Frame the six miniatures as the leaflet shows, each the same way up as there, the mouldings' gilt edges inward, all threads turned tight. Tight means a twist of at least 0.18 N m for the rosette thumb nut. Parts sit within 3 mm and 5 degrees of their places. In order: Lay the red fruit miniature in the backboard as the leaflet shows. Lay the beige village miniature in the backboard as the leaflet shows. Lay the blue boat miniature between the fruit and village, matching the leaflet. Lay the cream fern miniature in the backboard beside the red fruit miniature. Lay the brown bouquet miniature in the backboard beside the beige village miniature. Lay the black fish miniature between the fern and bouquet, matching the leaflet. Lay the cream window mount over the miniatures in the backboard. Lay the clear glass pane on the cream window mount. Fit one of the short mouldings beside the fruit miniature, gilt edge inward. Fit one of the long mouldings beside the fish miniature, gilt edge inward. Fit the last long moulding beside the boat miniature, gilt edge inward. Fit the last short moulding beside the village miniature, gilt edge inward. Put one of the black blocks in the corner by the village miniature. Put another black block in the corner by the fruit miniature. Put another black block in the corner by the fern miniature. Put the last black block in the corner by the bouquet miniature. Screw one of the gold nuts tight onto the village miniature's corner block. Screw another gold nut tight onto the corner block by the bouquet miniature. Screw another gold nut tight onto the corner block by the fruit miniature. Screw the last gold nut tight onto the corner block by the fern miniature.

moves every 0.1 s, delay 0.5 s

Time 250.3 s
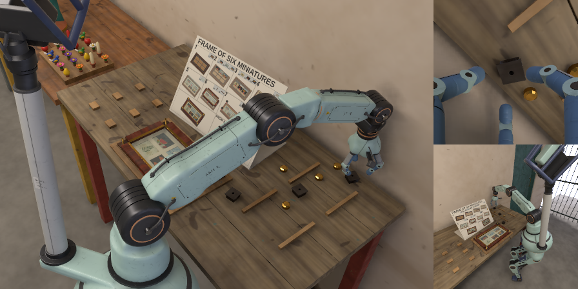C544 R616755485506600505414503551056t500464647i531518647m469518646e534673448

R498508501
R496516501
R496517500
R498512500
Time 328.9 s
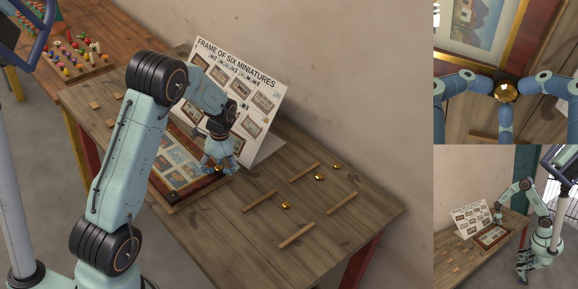C544 R507759487500600500585500553032t500476633i520512632m479512633e472635436

R500500500500446500500
R500500500501444500500
R500500500501445500500
R500500500500446499500
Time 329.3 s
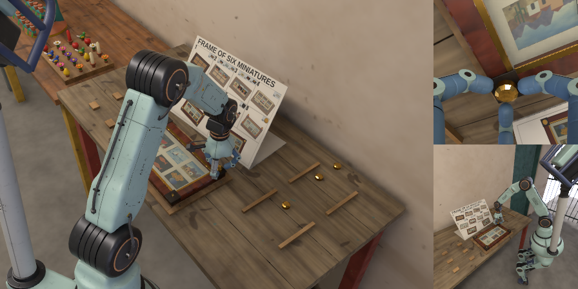C544 R507759487500600500518500598032t500476633i520512632m479512633e472635436

R500500500500446499500
R500500500500445500500
R500501500500446500500
R500501500501446500500
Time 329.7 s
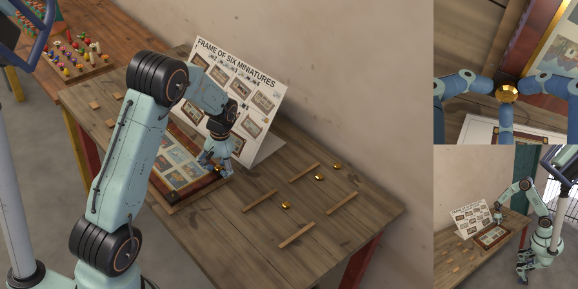C544 R507759487500600500439500580032t500476633i520512632m479512633e472635436

R500501500501449500500
R500501500500456499500
R500501500500471499500
R500500500500487500500
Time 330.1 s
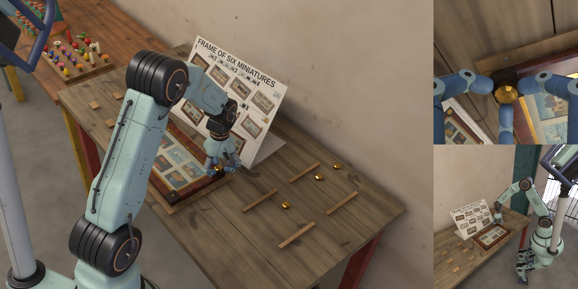C544 R507759487500600500400500509032t500476633i520512632m479512633e472635436

hold
R500500500
hold
Rt500505500i496498500m504497500
